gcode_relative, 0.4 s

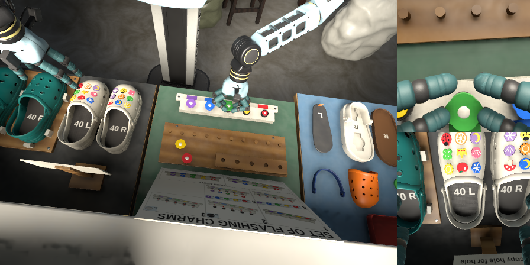R 465 -211 240, 0 0 -100, 0 100 0, 112, tips 19 -66 131, 19 66 131, -19 66 131, -19 -66 131. L 382 285 49, 42 -1 -91, -1 -100 0, 11, tips 19 15 107, 19 -13 105, -19 -20 109, -19 20 109. Base. Camera 735 189 710, -36 1 -93, -15 99 6

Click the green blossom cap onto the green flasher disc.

T2 G91 G1 X0.8 Y0.5 Z-9.6 A0.0 B0.0 C0.0 S11.6
